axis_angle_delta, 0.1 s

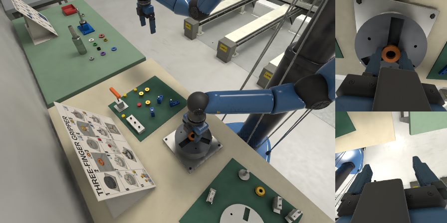R 242 -704 227, 0 0 -100, 0 -100 0, 94. L 430 -76 85, 0 0 -100, 0 -100 0, 41. Base. Camera 698 161 763, -31 -49 -82, -81 58 -5

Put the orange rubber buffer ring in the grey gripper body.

right position: 0.0 0.0 0.0
left position: 0.0 0.0 0.0; gripper: 5.1
base: 0.0 0.0 0.0
